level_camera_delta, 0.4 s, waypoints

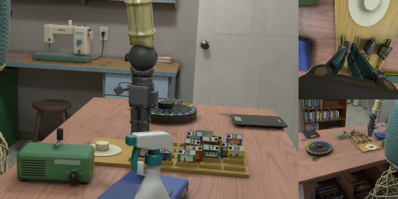R -10 407 1409, 0 100 0, 34 0 94, 8. Base. Camera 1271, 1 21 98, 100 -4 0

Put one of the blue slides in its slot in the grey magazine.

R506527498500500500501 B500500500
